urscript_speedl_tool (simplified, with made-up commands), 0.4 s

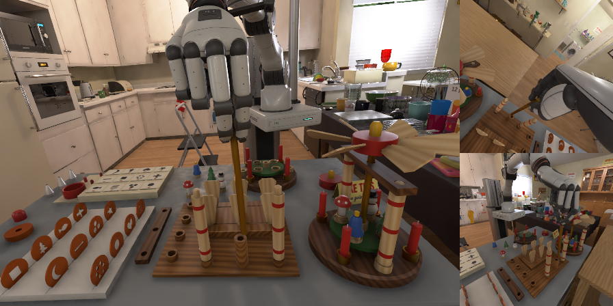R -3 92 352, 1 100 -8, 4 -8 -100, 0, tips 22 54 176, 34 76 178, 9 74 177, -14 58 84, -30 58 76. Base. Camera 371, -3 35 94, 100 8 0

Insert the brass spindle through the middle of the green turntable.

speedl(in_tool([0.059, -0.176, -0.117, 0.01, 0.06, -0.65]), a=5)
rq_move(255)
set_thumb([0.000, 0.002, -0.001])
set_index([0.000, -0.003, -0.002])
set_middle([0.000, 0.000, 0.000])
set_ring([-0.002, 0.002, -0.007])
set_little([-0.001, 0.002, -0.005])
set_base([0.000, 0.000, 0.000])
